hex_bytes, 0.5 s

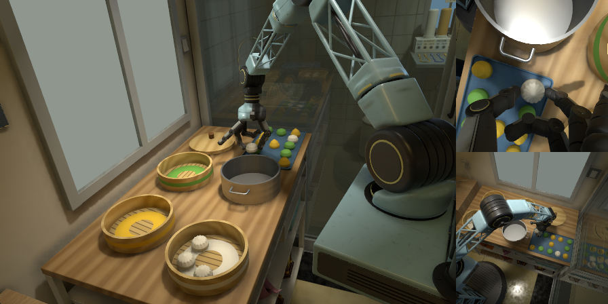R 52 570 1187, -6 98 -19, -99 -4 11, 45, tips 0 -34 177, 30 129 153, 0 35 179, -30 -25 119. Camera 654, -4 45 89, 100 8 0

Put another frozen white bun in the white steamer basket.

D03889656892829552CC6800800800800800800800800800800800800
